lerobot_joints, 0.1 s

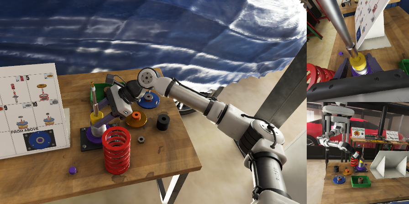R joints 52 73 -86 91 116 -61 121, 796 124 863, 5 79 -61, 100 -5 1, 53. Torso joints 607. Camera 320 185 1446, 60 -34 -73, -40 -91 10
{"j1.pos": 51.7, "j2.pos": 73.2, "j3.pos": -86.4, "j4.pos": 91.0, "j5.pos": 116.0, "j6.pos": -60.7, "j7.pos": 120.7, "grip.pos": 48, "t1.pos": 606.9}

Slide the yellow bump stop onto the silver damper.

{"j1.pos": 51.7, "j2.pos": 73.2, "j3.pos": -86.4, "j4.pos": 91.1, "j5.pos": 116.0, "j6.pos": -60.7, "j7.pos": 120.7, "grip.pos": 60, "t1.pos": 606.8}
